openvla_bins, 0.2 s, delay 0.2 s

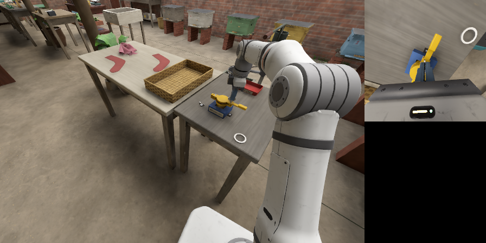R 253 -121 703, 0 69 72, -21 71 -68, 2. Base. Camera 536, 0 -70 -72

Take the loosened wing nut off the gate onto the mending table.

123 141 119 128 140 141 0 128 128 128
